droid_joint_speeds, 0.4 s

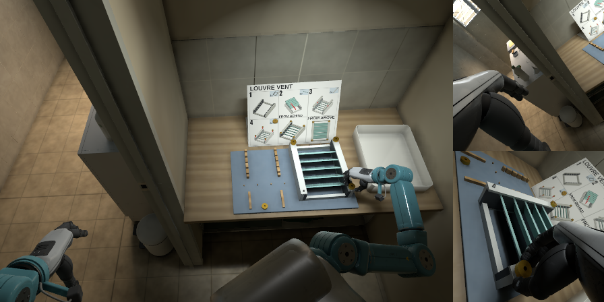R joints -48 35 75 97 89 -73 -46, 159 -644 95, 0 0 -100, 100 -4 0, 27, tips 14 26 124, 21 68 125, 4 68 125. L joints 125 37 -47 81 96 -115 19, 434 217 578, 0 -1 -100, -82 57 0, 96, tips 15 12 123, 21 -106 124, 4 -106 125. Torso joints 295. Base. Camera 73 108 1216, 43 -38 -82, -71 -70 -4

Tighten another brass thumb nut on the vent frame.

[0.06, 0.35, -0.08, -0.53, 0.38, -0.54, -1.10, 0.80, -0.001, 0.013, 0.000, 0.000, -0.012, 0.000, 0.000, -0.012, 0.001, 0.00, 0.01, 0.01, 0.01, 0.01, 0.00, 0.00, 0.00, 0.000, 0.000, 0.000, 0.000, 0.000, 0.000, 0.000, 0.000, 0.000, 0.000, 0.000, 0.000, 0.000]
